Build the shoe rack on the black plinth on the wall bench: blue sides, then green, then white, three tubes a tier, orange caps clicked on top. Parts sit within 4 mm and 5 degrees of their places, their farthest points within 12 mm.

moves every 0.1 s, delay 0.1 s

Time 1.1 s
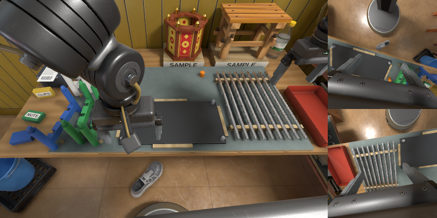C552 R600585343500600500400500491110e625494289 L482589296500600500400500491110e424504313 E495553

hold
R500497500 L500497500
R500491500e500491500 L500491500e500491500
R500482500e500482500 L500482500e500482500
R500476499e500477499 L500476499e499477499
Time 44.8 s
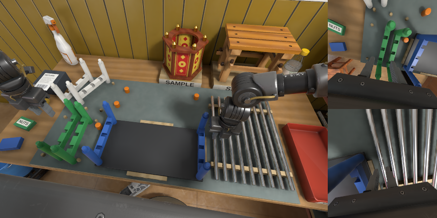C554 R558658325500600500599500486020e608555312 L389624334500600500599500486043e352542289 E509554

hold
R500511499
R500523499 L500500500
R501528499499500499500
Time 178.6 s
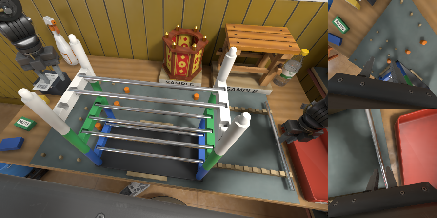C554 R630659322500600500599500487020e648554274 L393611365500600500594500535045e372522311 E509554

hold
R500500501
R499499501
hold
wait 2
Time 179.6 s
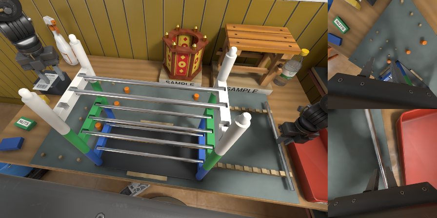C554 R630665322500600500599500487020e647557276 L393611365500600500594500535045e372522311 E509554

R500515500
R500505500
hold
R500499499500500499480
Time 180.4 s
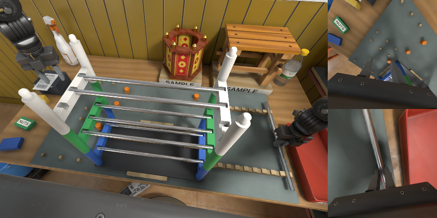C554 R630670322501600500599499487013e645561277 L393611365500600500594500535045e373522311 E509554

hold
R502490500
R502476500
R501458500
R499445500e508468489 Le500501500
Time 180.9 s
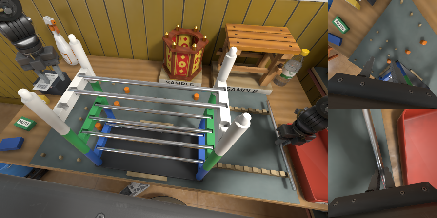C554 R631666321501600500599499487013e646558276 L393611365500600500594500535045e372522311 E509554

R499438499e507466488
R499435500e505467489
R499434500e505467487
R500436500e501465491
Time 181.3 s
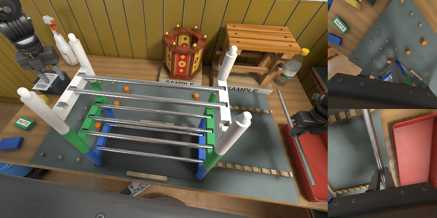C554 R630640322501600501599499487013e650544270 L393611365500600500594500535045e372522311 E509554

R500436500e497459493
R500434500e494454493
R499434500e491451492
R499434500e487449492
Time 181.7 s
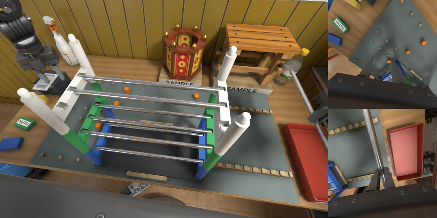C554 R630614322501600501599500487013e649528266 L393611365500600500594500535045e372522311 E509554

R500435500e484452492
R500436500e481452491
R498435500e477451491
R494437499500499500500e473452492
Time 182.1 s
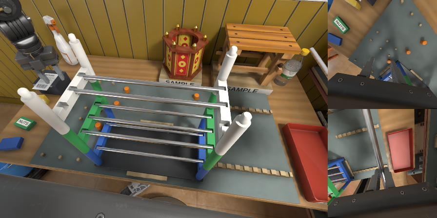C554 R630586322500600500599500487013e643508262 L393611365500600500594500535045e372522311 E509554

R483440498500495500500e471455492
R470447496500490500500e472462495
R455460494500485499500
R445474493499482499500
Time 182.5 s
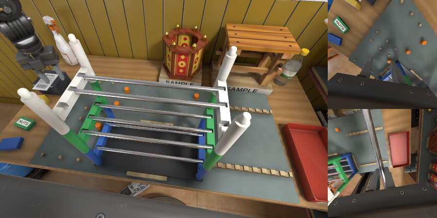C554 R624561321500600501600500494013e632489259 L393611365500600500594500535045e372522311 E509554

R439486492499480500500
R437492493499480501500
R436495492500479501500e479486508
R436496492500479500500e475485510
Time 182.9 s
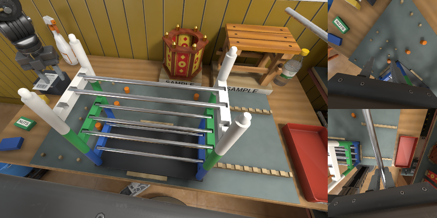C554 R599553318502600500598498522013e623482260 L393611365500600500594500535045e372522311 E509554

R435495491500479500500e473487512
R434495492499479501500e471488515
R435496492499479501500e468488516
R436496493499479500500e466490517
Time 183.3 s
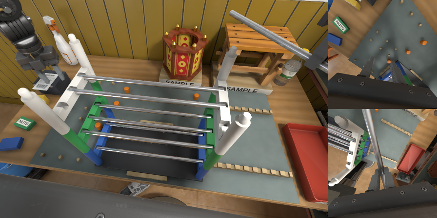C554 R572551314503600500586498550013e611475265 L393611365500600500594500535045e372522311 E509554

R436496493499479501500e464494519
R436496493500479501500
R435495492500479501500
R435495492499479501500
